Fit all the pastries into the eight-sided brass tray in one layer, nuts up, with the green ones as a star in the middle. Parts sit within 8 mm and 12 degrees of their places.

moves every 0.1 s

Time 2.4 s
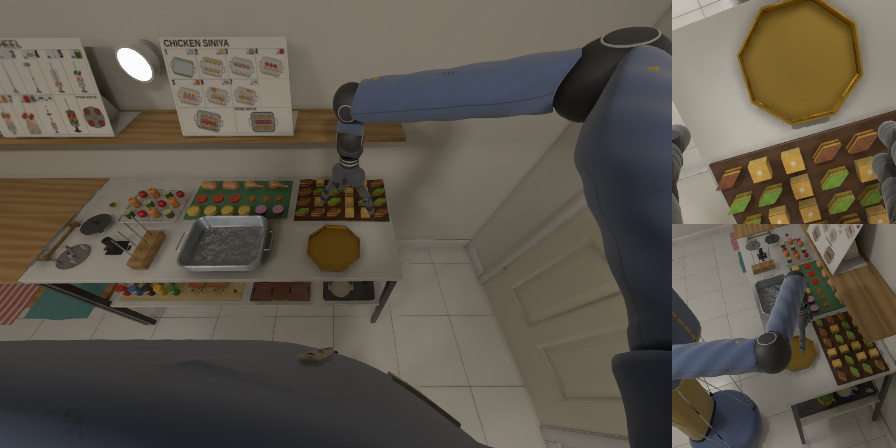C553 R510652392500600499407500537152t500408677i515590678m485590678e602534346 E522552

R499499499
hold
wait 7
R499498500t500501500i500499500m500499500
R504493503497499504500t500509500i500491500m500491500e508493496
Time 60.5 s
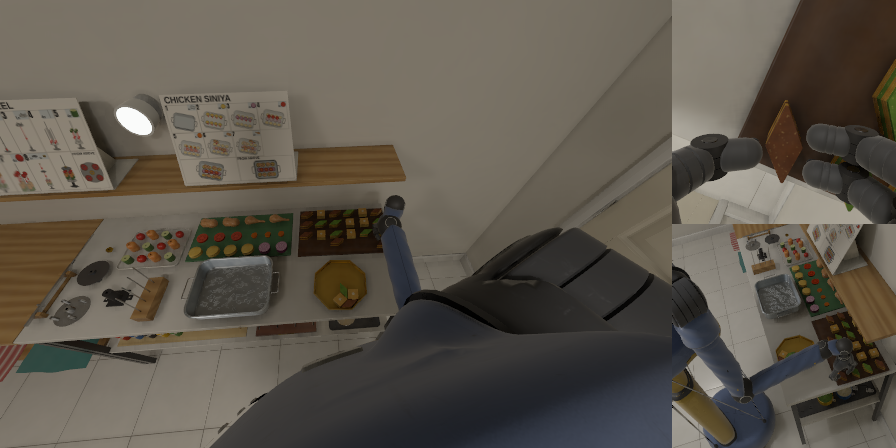C552 R558728403500600500457500590031t500472659i515526660m485526660e566690278 E471552

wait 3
R500498499
hold
R500497499
hold
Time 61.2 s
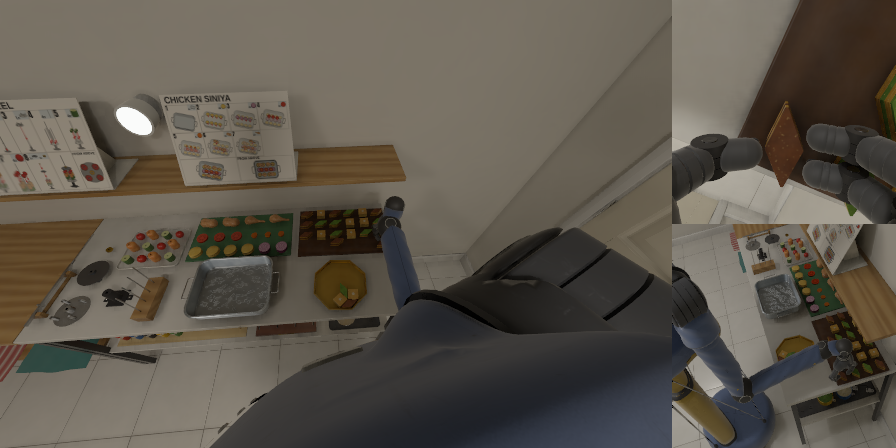C552 R558729403500600500457500590031t500472659i515526660m485526660e566690278 E471552

hold
hold
R500499499t500507500i500495500m500495500
hold
Ri500495500m500495500
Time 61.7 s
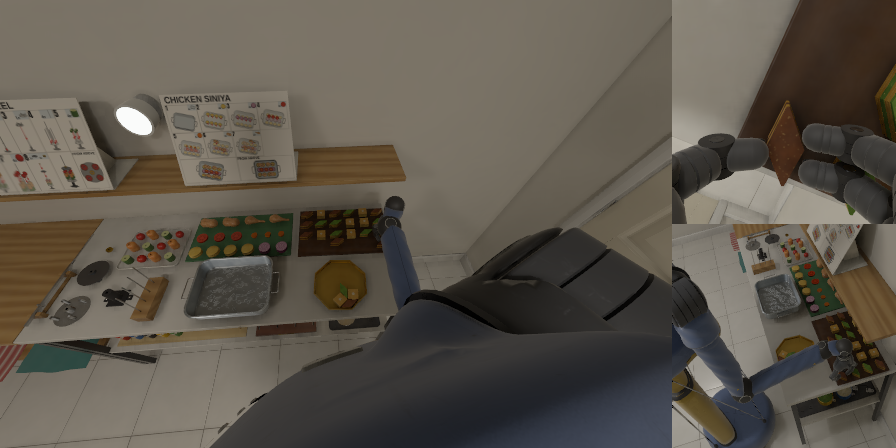C552 R559729403500600500457500590022t500478659i515522660m485522660e566690278 E471552

Rt500503500i500495500m500495500
Rt500497500i500495500m500499500
Rt500498499i500500499
Rt500501498i500499499m500499499
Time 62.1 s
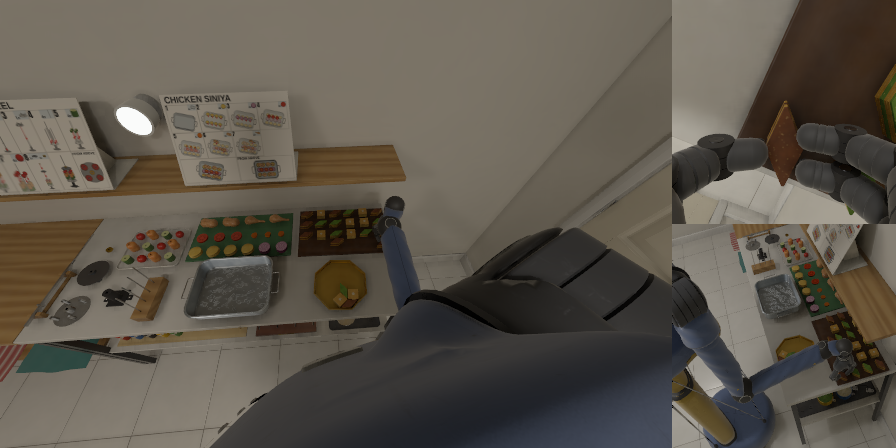C552 R559729403500600500457500590021t500476658i515519660m485520660e566690278 E471552

Rt500505498i500497498m500496498
Rm500495498
hold
Rt500505498i500496499
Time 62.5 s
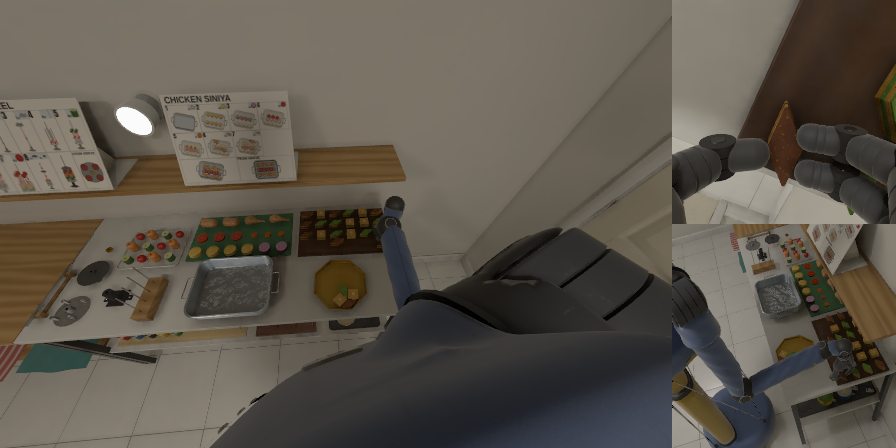C552 R559728403500600500457500590019t500478658i515519659m485519660e566690278 E471552

hold
R500496499
R500491499i500496499
R496483495500502500500
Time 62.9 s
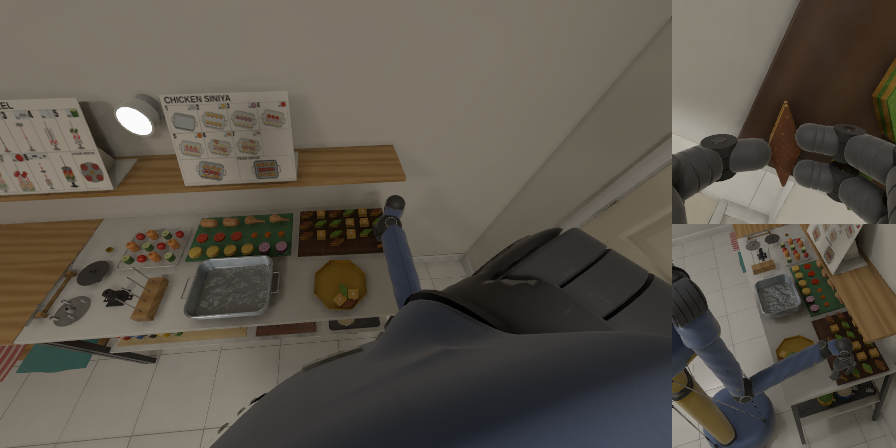C552 R558726403500600500457500590017t500479658i515518660m485519660e566690278 E471552

R490476489500505500500
R485477482500507500500
R482487477500507500500
R479497475499507500500
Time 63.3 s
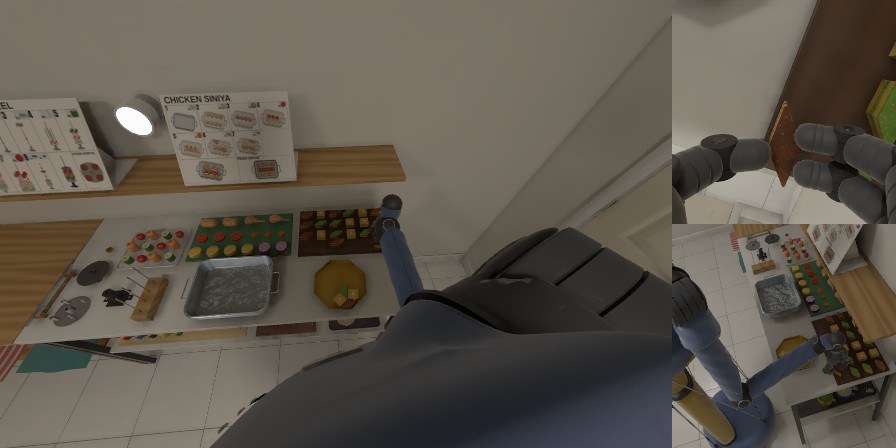C552 R552720396500600501466500594016t500479658i515517660m485518660e571689275 E471552

R479499475499508500500
R479499475500508501500e507500486
R479499475500507501500e507500485
R479499475500507500500e506499486
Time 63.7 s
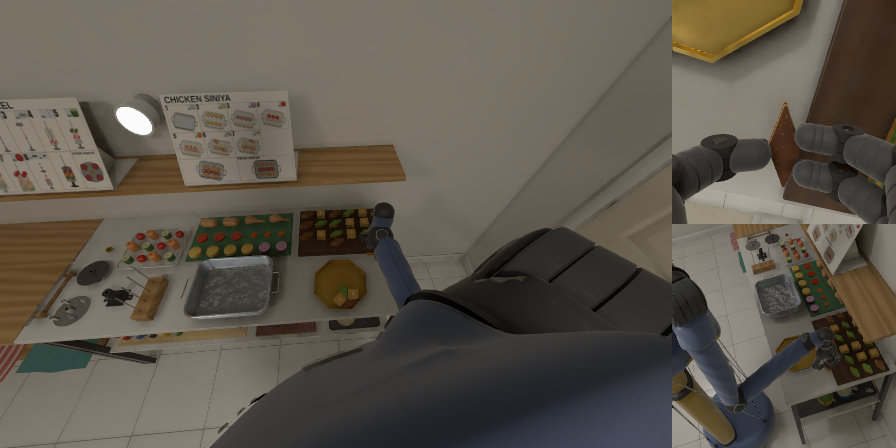C552 R544720387500600501475499597016t500479658i515517660m485518660e576689268 E471552

R479498475500508500500e505499487
R479499475499508501500e505499488
R479499475499507501500e505499488
R479498476500507500500
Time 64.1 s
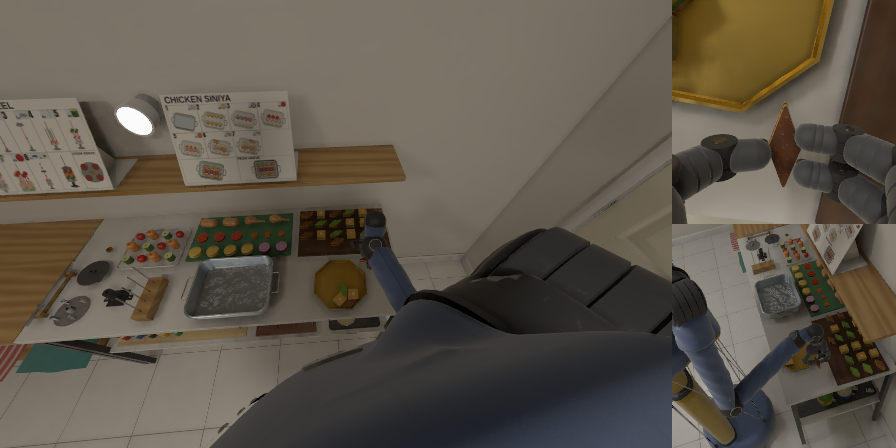C552 R535720377500600500487500599016t500479658i515517660m485518660e580688263 E471552

R479498475500507500500t500505498i500496498m500496499
R479499475500507501500
R479499475499508501500
R479499475499508501500
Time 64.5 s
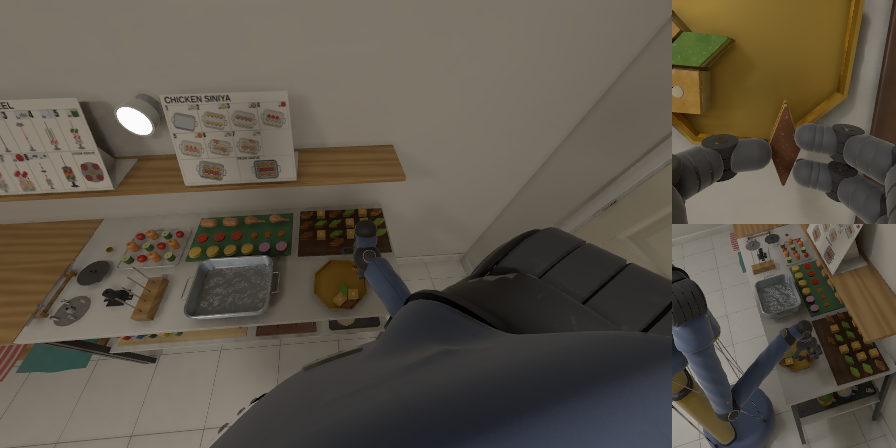C552 R525720365501600500499500600016t500479658i515517660m485518660e585687259 E471552

R479498475500507501500
R479498475500507500500
R480499475500507500500
R480499475500507501500
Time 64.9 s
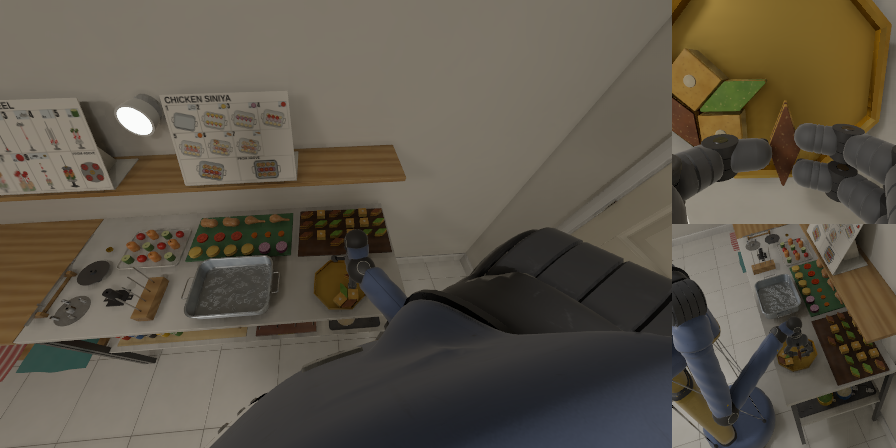C552 R517720355501600501510499600016t500479658i515517660m485518660e590685257 E471552

R479499475499508501500
R478498475499508500500
R479498475500507500500
R479499475500507501500e507498501
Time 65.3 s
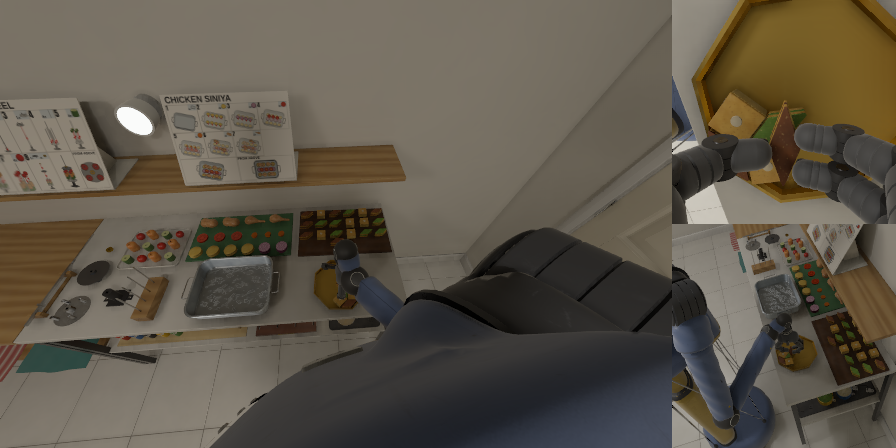C552 R508720345501600501521499598016t500479658i515517660m485518660e594684258 E471552

R479499475499507501500e504499501
R479499475499507501500
R479498475500508501500
R481498478500508500500
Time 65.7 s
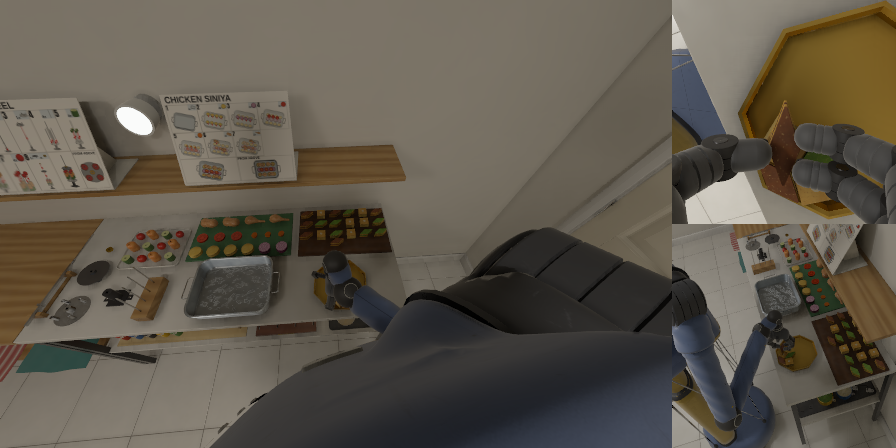C552 R499720335500600501532499595016t500479658i515517660m485518660e597683260 E471552

R485498483500507500500
R491499489499505501500
R496499494499503501500
hold
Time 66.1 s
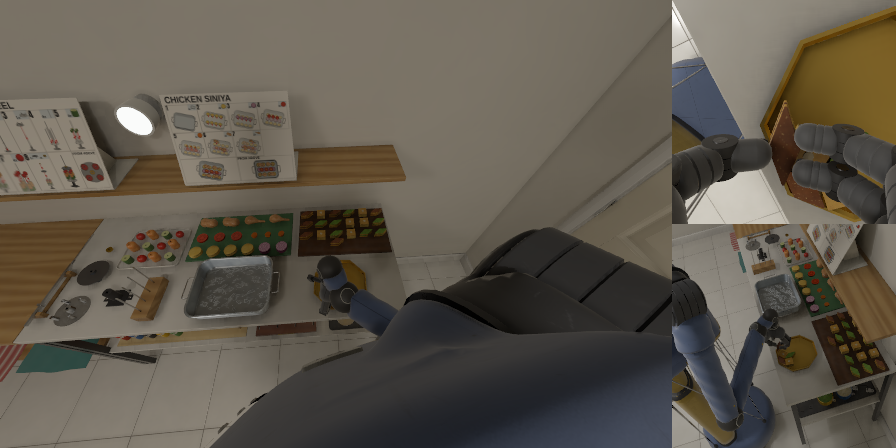C552 R496720331500600500538500592016t500479658i515517660m485518660e598683262 E471552

hold
hold
hold
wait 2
R499500499
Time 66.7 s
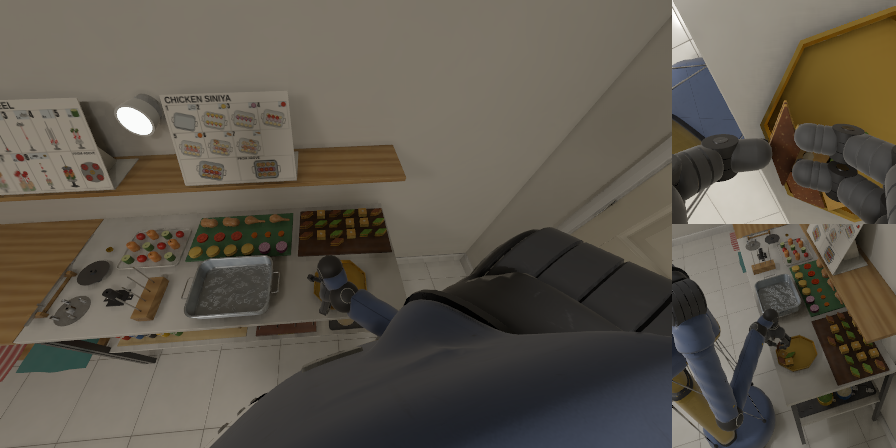C552 R496720331500600500538500592016t500479658i515517660m485518660e598683262 E471552

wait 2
R500498499
R500499499
R500502498500502500500
R499506497500504500500
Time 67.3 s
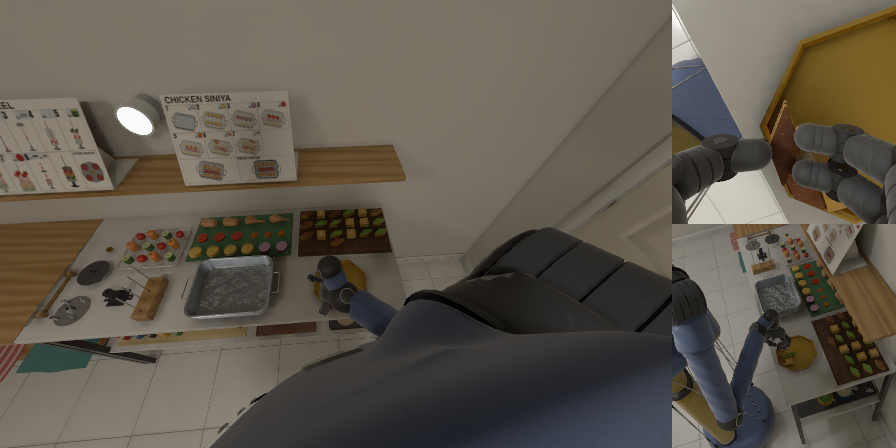C552 R496721331500600500539500592016t500479658i515517660m485518660e597683261 E471552

R499509498
R499510499
R500511499
R500511498
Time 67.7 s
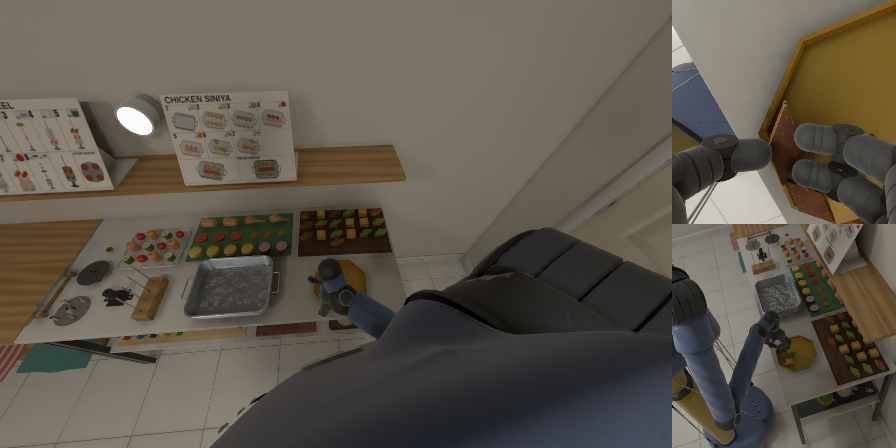C552 R496725331500600500541500591016t500479658i515517660m485518660e597683259 E471552

R500508497
R499505498
hold
hold
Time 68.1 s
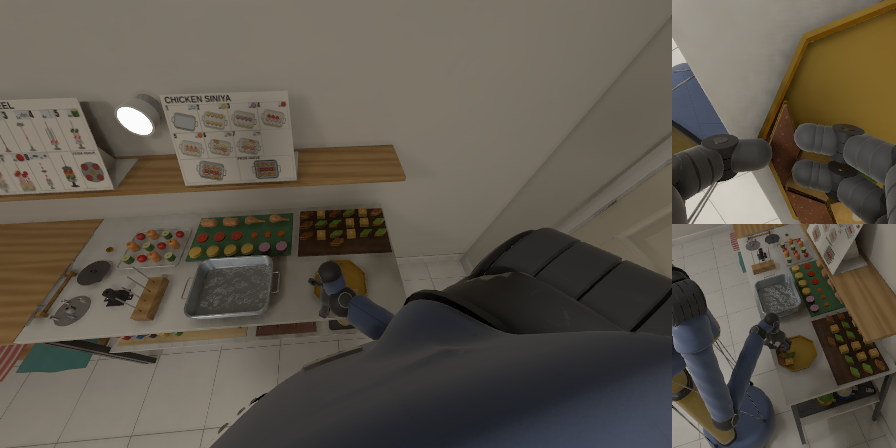C552 R495728331500600500541500591016t500479658i515517660m485518660e596683257 E471552

hold
R500498498t500503499i500498499m500498500
Rt500499500i500499500m500499500
R500498499t500498500i500502500m500502500
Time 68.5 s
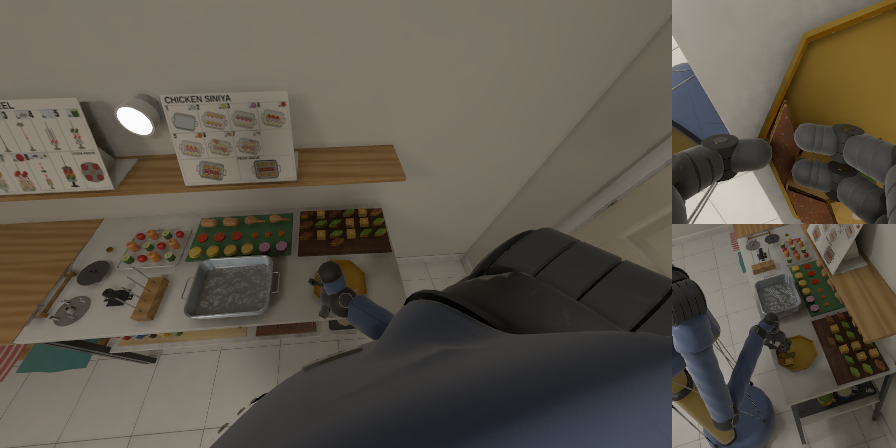C552 R496728331500600500541500591016t500479658i515517660m485518661e596683257 E471552

R500497499t500497500i500503500m500503500
R499494499t500494500i500507500m500507500
R500492500t500488501i500514500m500513500
R502490509500499500500t500490500
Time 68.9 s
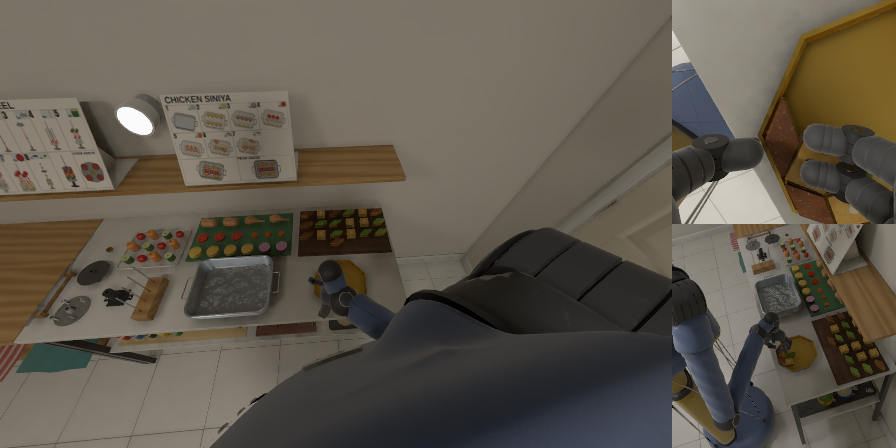C552 R496726331500600500541500591034t500470659i515526660m485527660e597683258 E471552

R504490518500497500500
R506493524500496500500t500498500
R507496527501495500500
R507498529501495500500
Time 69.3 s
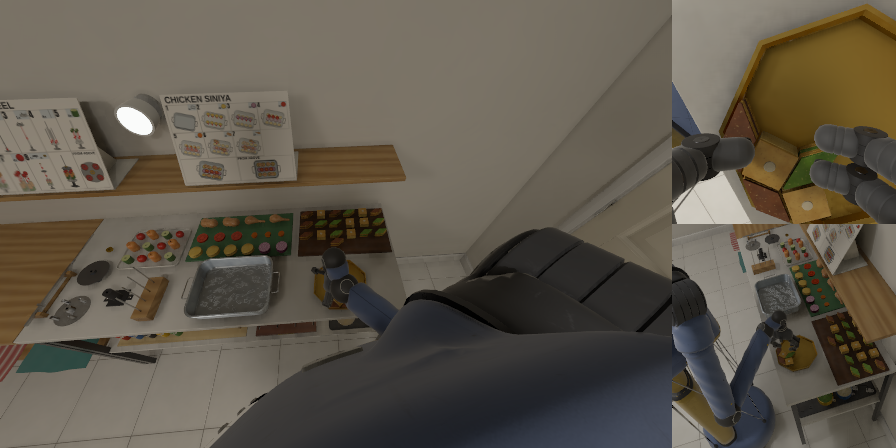C552 R499724342499600500535500594043t500466659i515532660m485532660e592685259 E471552

R507499528500496499500
R508499528500496499500
R508499529501496500500
R507499528501496500500
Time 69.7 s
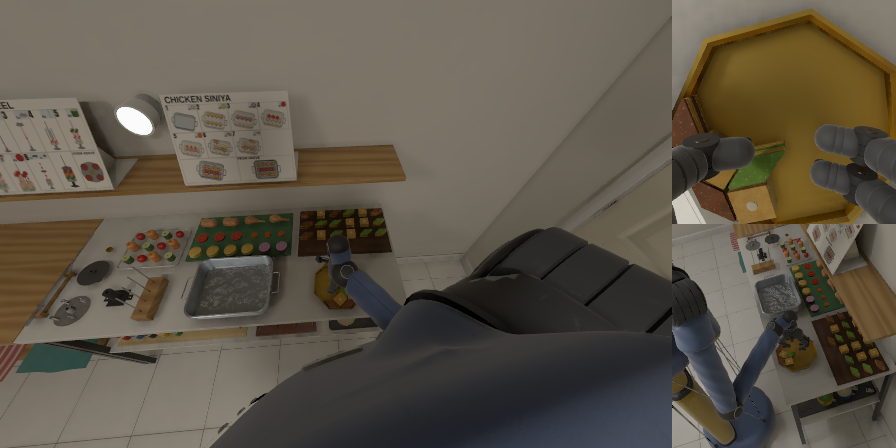C552 R502724355499600499530501596043t500466659i515532660m485532660e585687262 E471552

R507498528501496499500
R508498528501495499500
R508498528501495500500
R507499528501496500500
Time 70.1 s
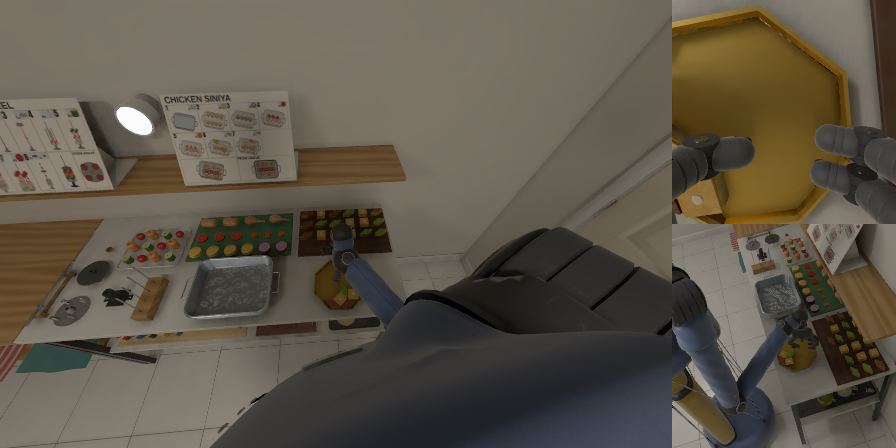C552 R505724366500600500524501597043t500466659i515532660m485532660e578689266 E471552

R507498528501496500500
R508498528501496499500
R507498528501496499500
R507499528500495500500e489501518
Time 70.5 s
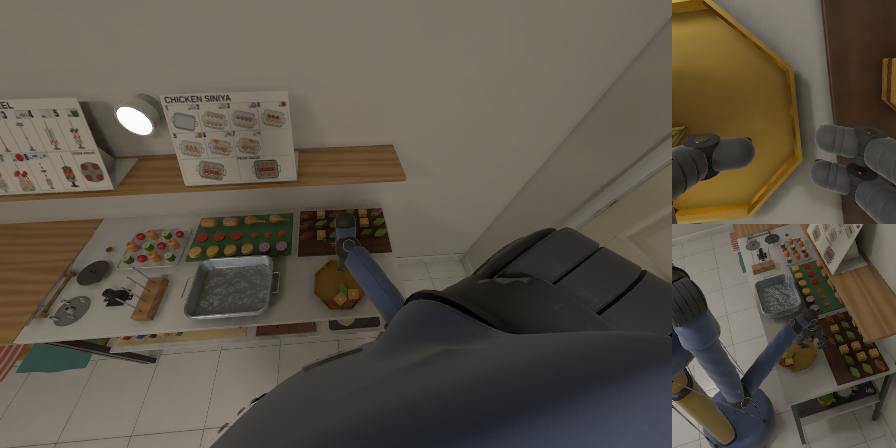C552 R509724380500600500517500599043t500466659i515532660m485532660e573689273 E471552

R507498528500495500500e487501518
R508498528501496500500e487500517
R508498528501496500500e487500517
R507498528501496500500e487499518
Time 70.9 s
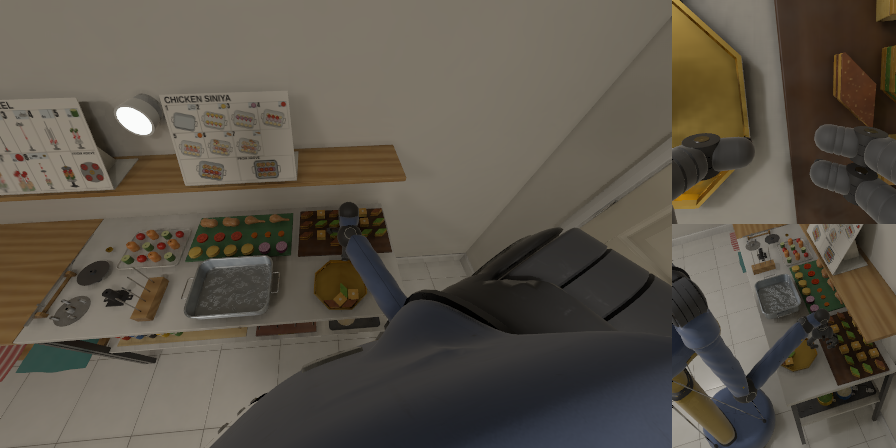C552 R512724392499600499510501599043t500466659i515532660m485532660e567690280 E471552

R507498528501496499500e487499519
R508499528501495499500e488499519
R508499528501495500500
R507502528501496500500
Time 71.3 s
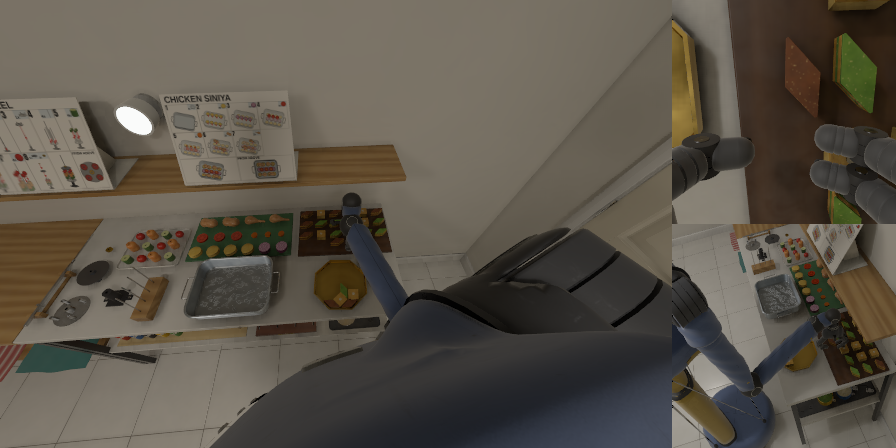C552 R515724403500600500504500600043t500466659i515532660m485532660e561689288 E471552

R507505528501496500500
R507504528501496500500
R507502526501496499500
R506499521501496499500
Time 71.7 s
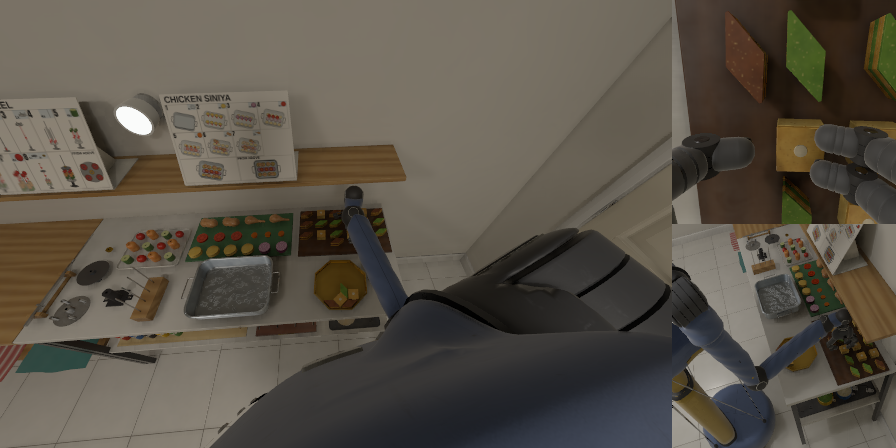C552 R519726416500600499497501600043t500466659i515532660m485532660e556688296 E471552

R504498513501496500500
R501498506501497500500
hold
hold
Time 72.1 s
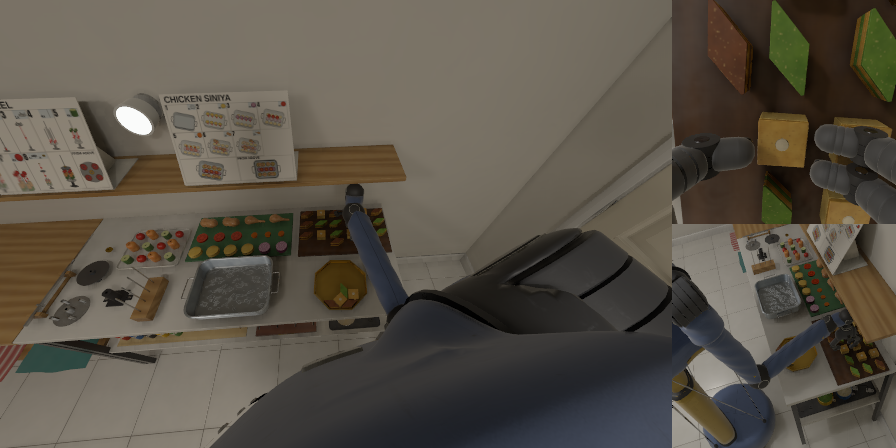C552 R520726419500600500494500600043t500466659i515532660m485532660e555687298 E471552

R500498498
hold
hold
R500504498500501500500
R500508498
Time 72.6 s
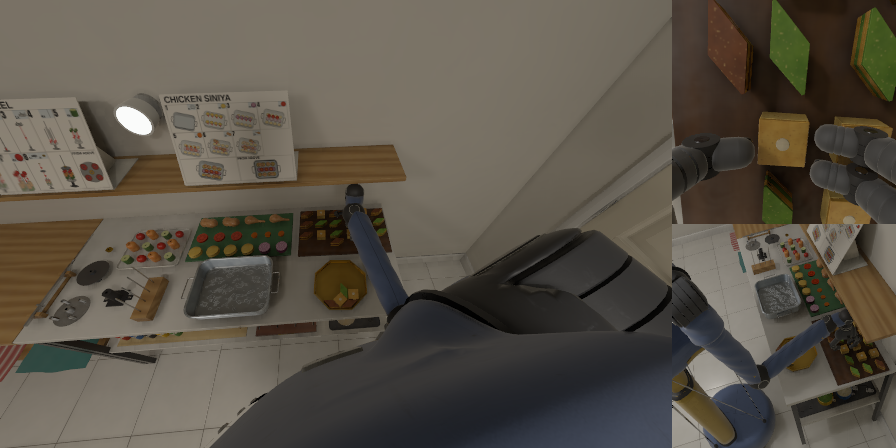C552 R520727419500600500494500600043t500466659i515532660m485532660e555687298 E471552

R500506498
hold
hold
hold
Rt500507500i500495500m500495500
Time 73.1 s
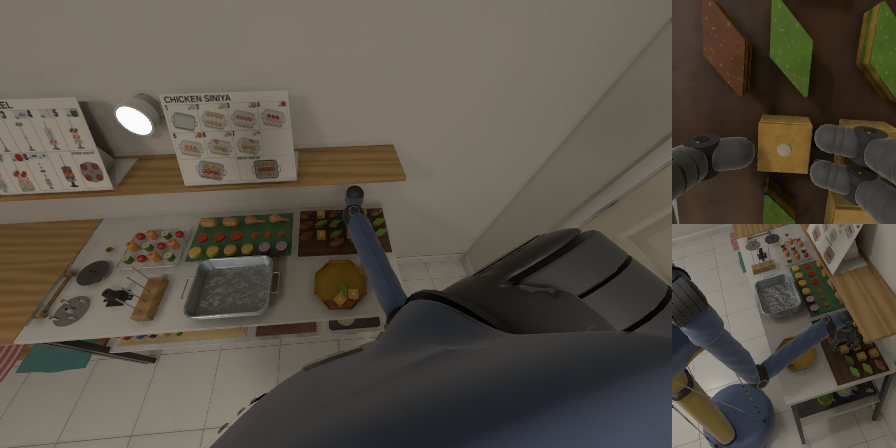C552 R520729419500600500495500600043t500466659i515532660m485532660e554688297 E471552

hold
Ri500495500m500495499
Rt500499499i500495500m500499499
Rt500500499i500499500m500498499
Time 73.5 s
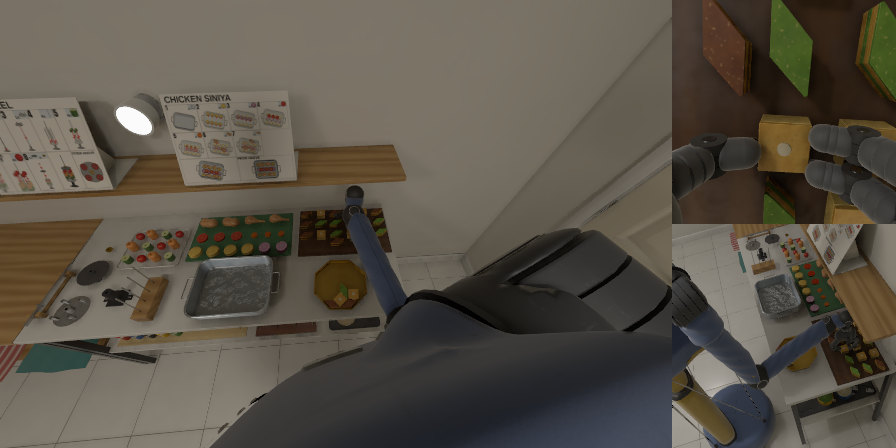C552 R520729419500600500495500600034t500471659i515527660m485528660e554688297 E471552

Rt500502498i500499499m500498499
hold
Rt500503499i500499500m500497500
R500496499t500503499i500498500
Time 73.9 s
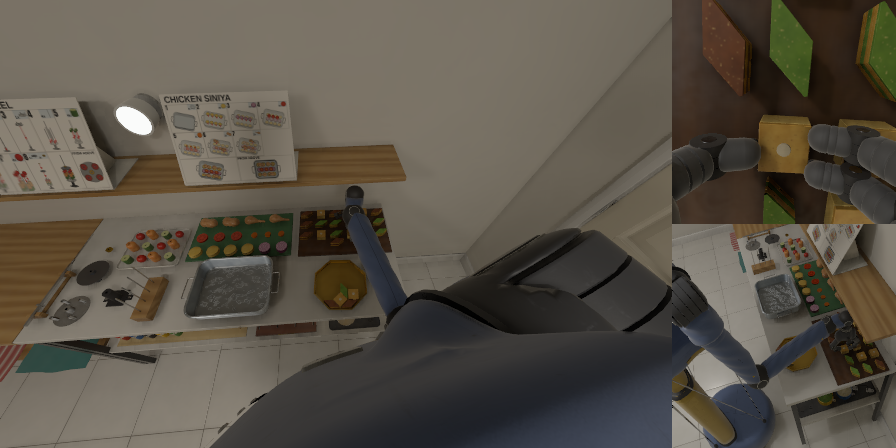C552 R520729419500600500495500600033t500471658i515527660m485527660e554688297 E471552

R500493499t500504499
R500493494t500505498i500497499m500496498
R500495485i500496499m500495498
R500495476500501500500
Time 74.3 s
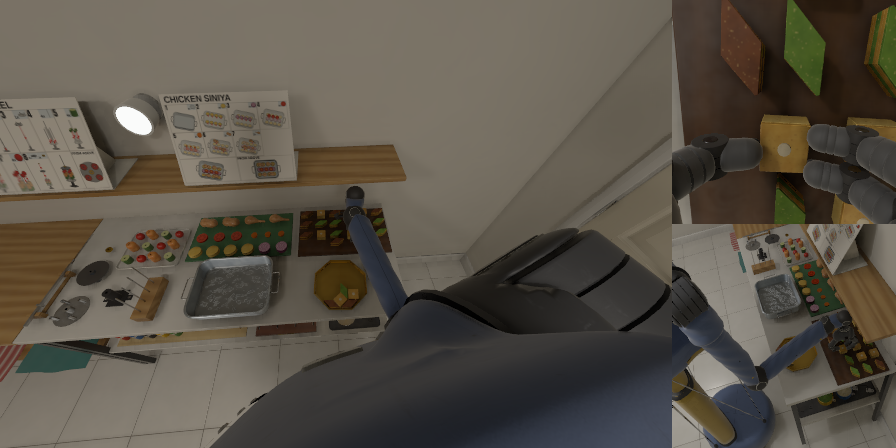C552 R520727415500600500495500600031t500472658i515526660m485526660e556688295 E471552

R499491470
R496485468
R491480469t500505499
R488483470
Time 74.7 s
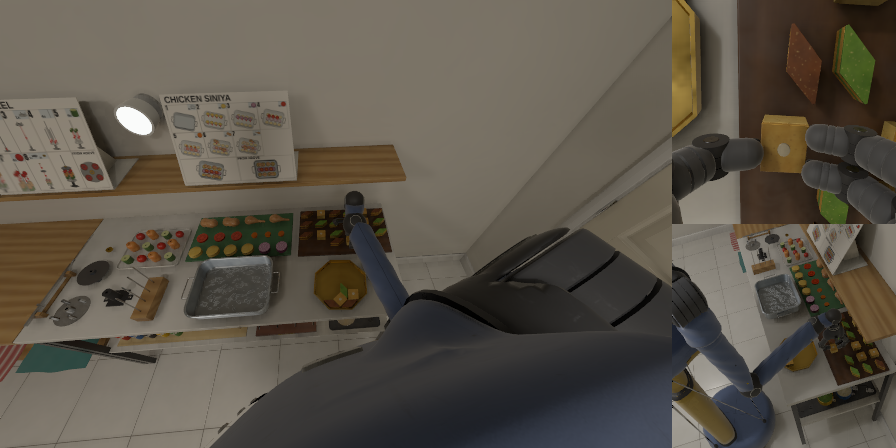C552 R518721402500600501496499600029t500473658i515525660m485525660e562689287 E471552

R487491470499501500500
R487497469i500496499m500495498
R486499469
R486499470
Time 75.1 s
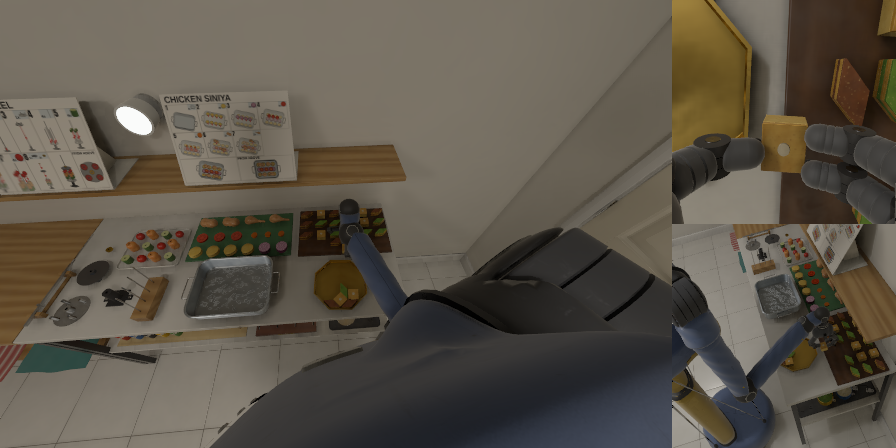C552 R512720390500600501496500600028t500474659i515524660m485524660e566690280 E471552

R487499470
R487499470e509500485
R487499469500501501500
R487499469
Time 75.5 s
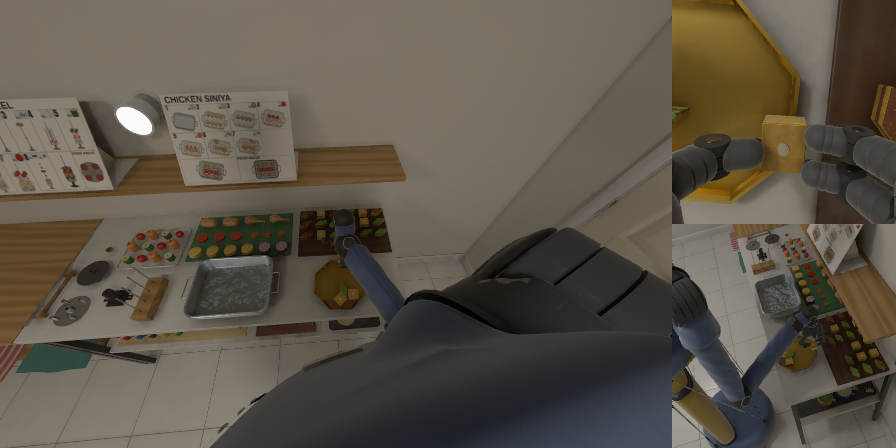C552 R507720377500600501497499600028t500474659i515524660m485524659e571690273 E471552

R486498469
R487498470499501500500
R487499470
R487500469
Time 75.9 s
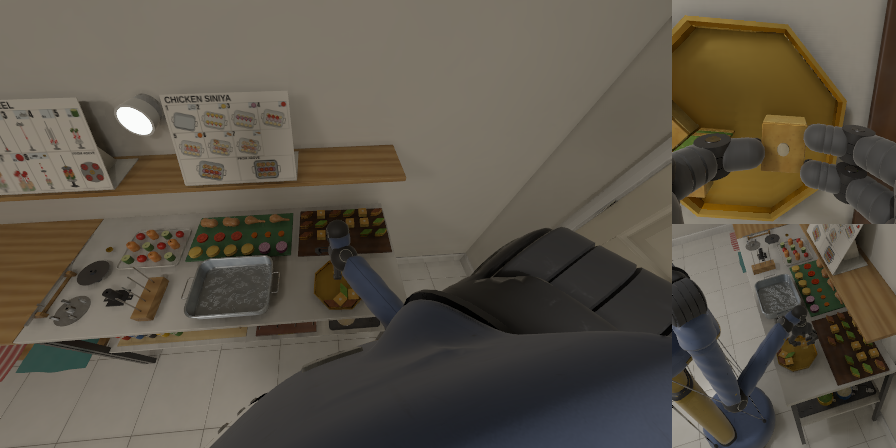C552 R501720365500600500498500600028t500474659i515524660m485524659e576689268 E471552

R487499469
R487498470
R487498470500501500500
R487499469
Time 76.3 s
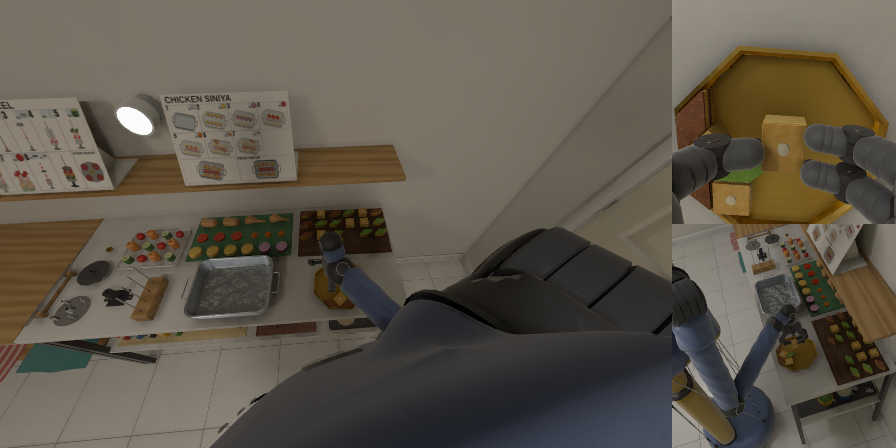C552 R496720352500600501499499600028t500474659i515524660m485524659e581688264 E471552

R487499469
R488499473
R490499479
R494499486
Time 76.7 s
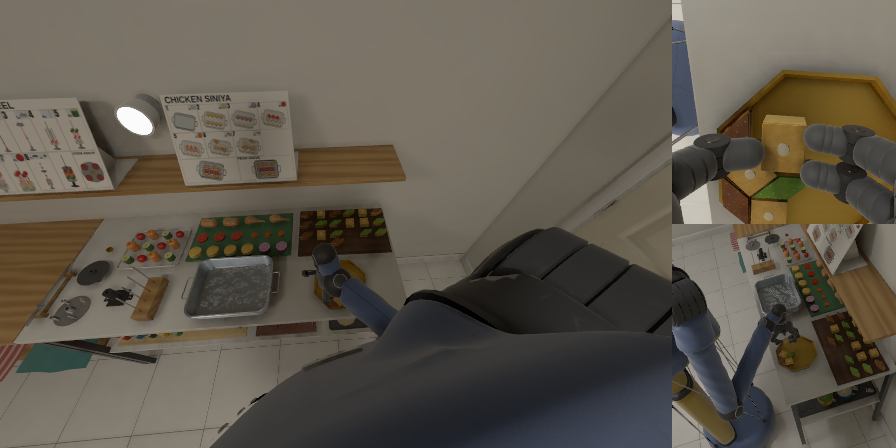C552 R491720343500600501499499600028t500474659i515524660m485524659e585687262 E471552

R497499493
hold
hold
hold
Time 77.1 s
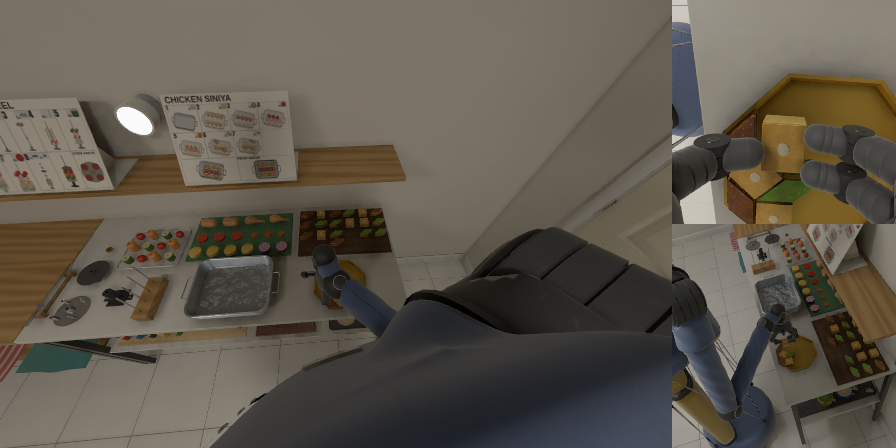C552 R491720342500600500499500600028t500474659i515524660m485524659e585687261 E471552

R500502497500501500500
R500505496
R500508496
R499510498
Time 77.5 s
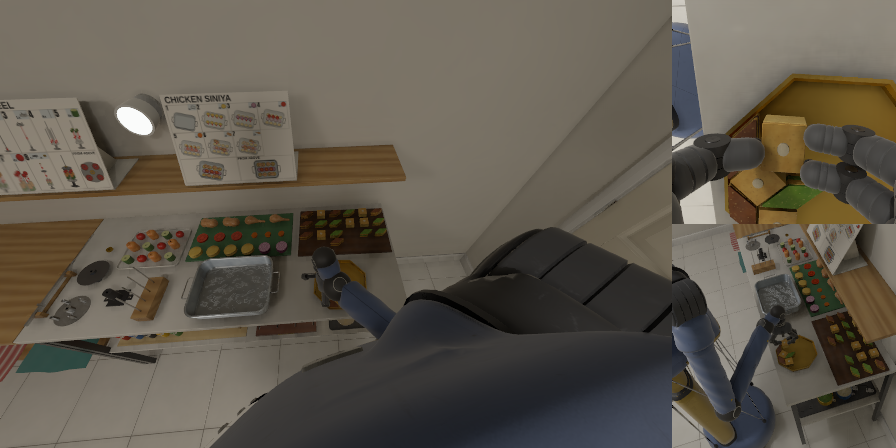C552 R491723341500600500500500600028t500474659i515524660m485524659e585687260 E471552

R500511498
R500511498
R500509498
R500505498
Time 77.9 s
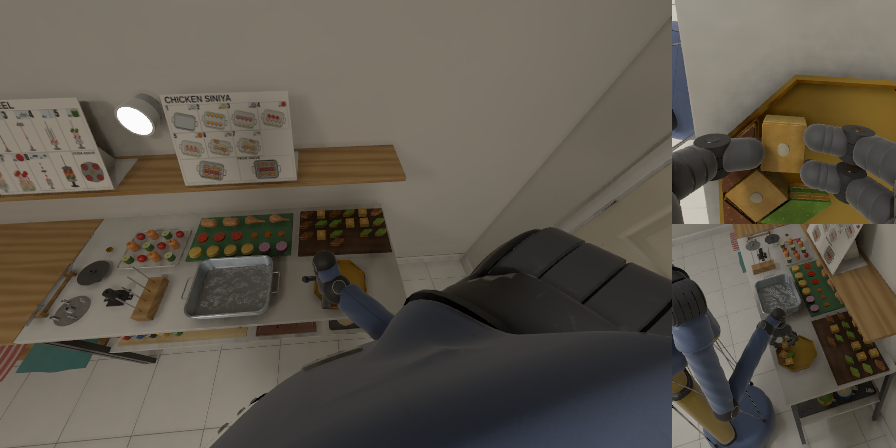C552 R491728340500600500500500600028t500474659i515524660m485524659e585687257 E471552

R500501499
hold
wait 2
Rt500502499i500499499m500498499
Rt500501500i500499500m500499500
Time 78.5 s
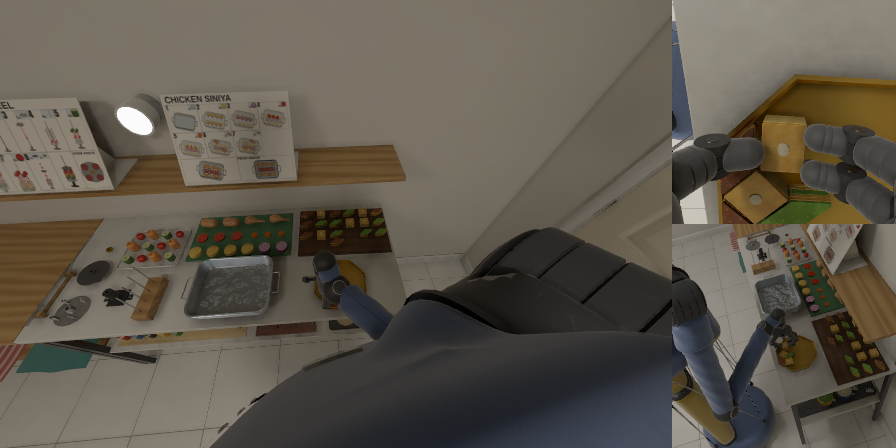C552 R491728340500600500500500600028t500474659i515524660m485524659e585687257 E471552

R500497499t500498500i500502500m500502500
Rt500497500i500503500m500503500
R499495499t500495500i500505500m500505500
R499492500t500494500i500507500m500506500
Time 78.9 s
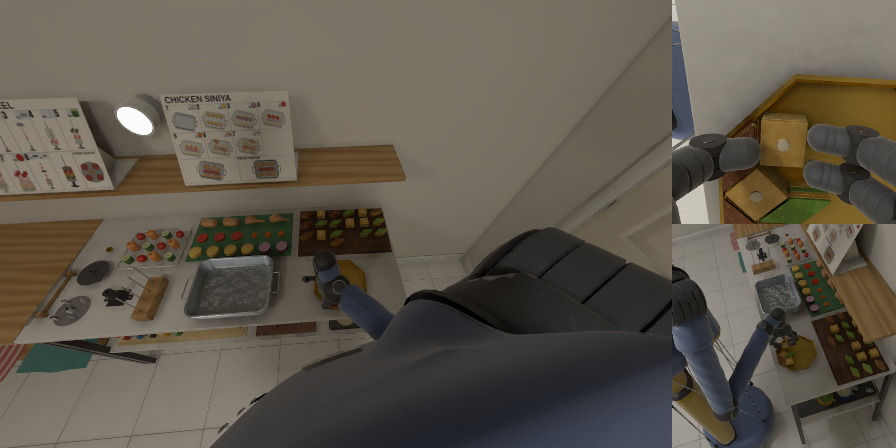C552 R491727340500600500500500600033t500471659i515526660m485526659e585687257 E471552

R498489508m500505500
R498489518
R496493525
R496497527500499500500e482504517
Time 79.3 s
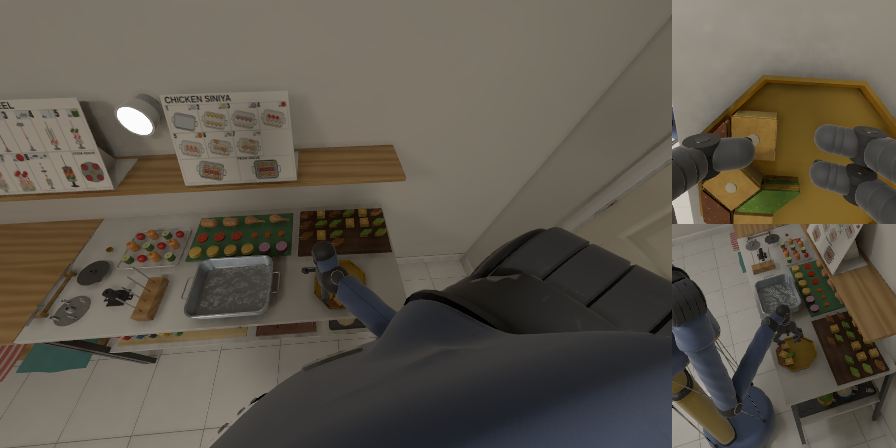C552 R490724349500600500500500600043t500466659i515532660m485531660e580688262 E471552

R496498529
R496499528
R496499528
R496498528501499500500
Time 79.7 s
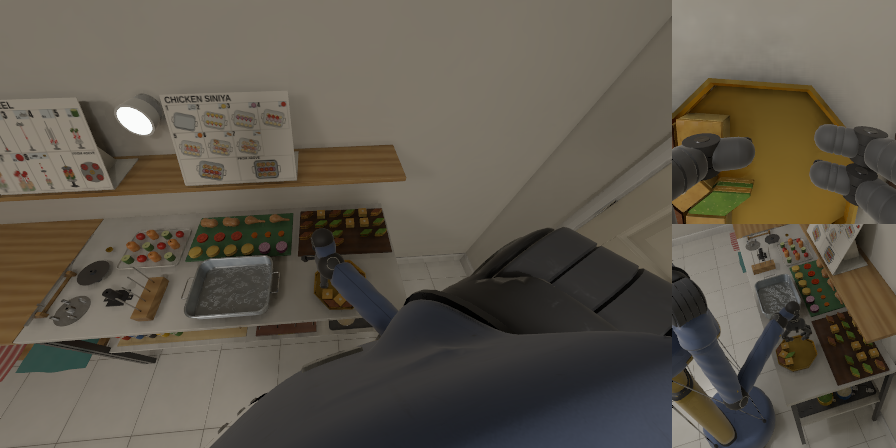C552 R489724361500600500499500600043t500466659i515532660m485531660e573690269 E471552

R496498529
R496498529
R496499528500499499500
R496498528
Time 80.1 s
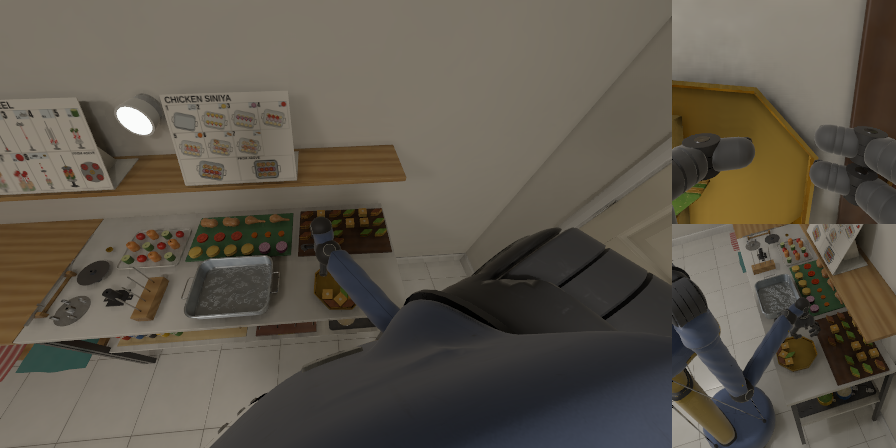C552 R487724374500600499497501600043t500466659i515532660m485531660e565690276 E471552

R496498528
R496498528
R496498528501499500500
R496498528
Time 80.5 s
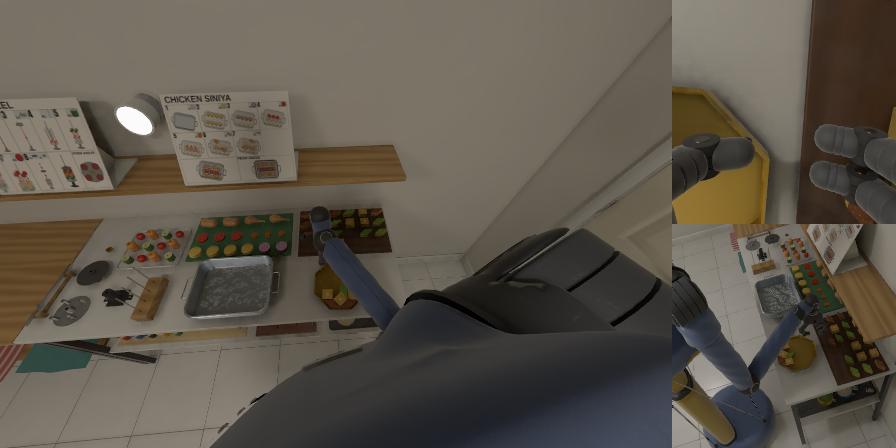C552 R486724386500600499497501600043t500466659i515532660m485531660e558690284 E471552

R496498529
R496498529
R496499528501499500500
R496499528
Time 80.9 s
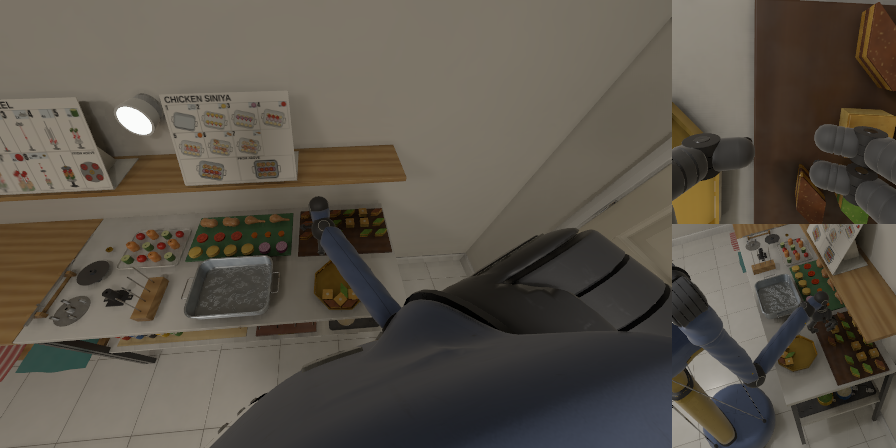C552 R484724399500600499496501600043t500466659i515532660m485531660e551689293 E471552

R496502528
R496504529
R496504528
R496502527501499500500
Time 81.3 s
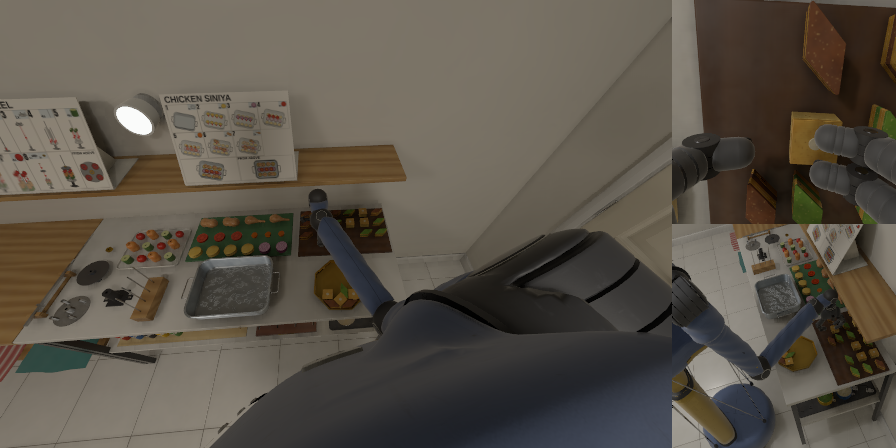C552 R482726412500600499495501600043t500466659i515532660m485531660e544687301 E471552

R498499521
R499498513
R499498505
R499499500
